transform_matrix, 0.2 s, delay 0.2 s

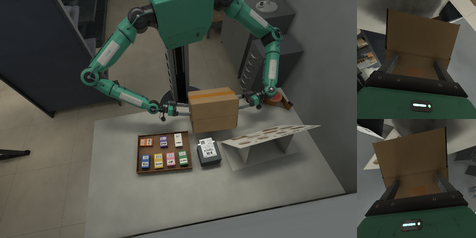R 483 -132 163, 33 92 -20, -86 20 -47, 100. L 552 155 162, -12 -97 -20, 86 -21 47, 100. Base. Camera 1055 -326 1066, -50 11 -86, 33 94 -7
right matrix: 0.396 -0.857 0.328 0.483 -0.325 0.203 0.924 -0.132 -0.859 -0.473 -0.198 0.163; gripper: 0.100
left matrix: 0.502 0.856 -0.122 0.552 0.113 -0.205 -0.972 0.155 -0.857 0.475 -0.200 0.162; gripper: 0.100
base: 0.000 0.000 0.000

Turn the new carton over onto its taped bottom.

right matrix: 0.703 -0.597 0.387 0.486 -0.386 0.137 0.912 -0.128 -0.597 -0.791 -0.134 0.164
left matrix: 0.804 0.593 -0.040 0.551 0.046 -0.129 -0.991 0.152 -0.593 0.794 -0.131 0.163
